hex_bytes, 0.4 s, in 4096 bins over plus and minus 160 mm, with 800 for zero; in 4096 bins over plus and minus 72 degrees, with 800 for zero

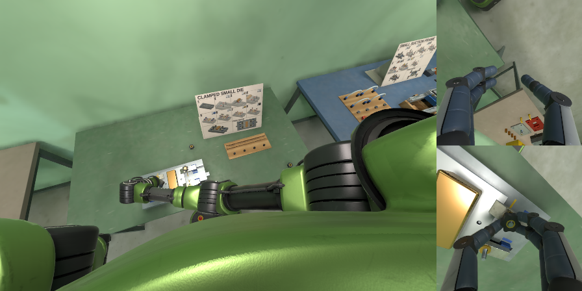R -323 865 137, -8 99 -12, -53 -14 -84, 18, tips 0 -19 144, 12 19 147, -12 15 146. L -704 606 -186, 0 100 0, -38 0 -93, 40, tips 0 29 145, 12 -28 146, -12 -29 147. Base. Camera 957, 0 90 43, 100 0 0

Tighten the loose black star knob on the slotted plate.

8067FF7F78017EB8D4F858008008008008008008008008007FC802803800800800AD6800800800800800800800800800800800800
